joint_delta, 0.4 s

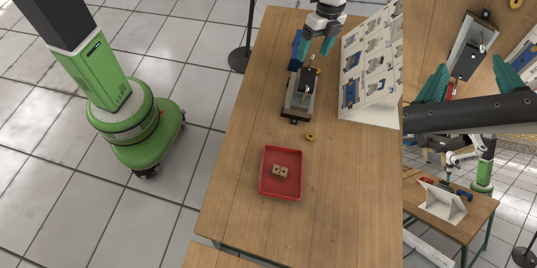R joints -65 68 86 79 -77 -85 33, 832 153 1005, 3 -17 -98, 72 69 -10, 73. Torso joints 568. Base. Camera 811 -501 1561, -28 40 -87, 90 43 -8

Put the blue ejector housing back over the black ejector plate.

R455502487490534470034500 B500500500
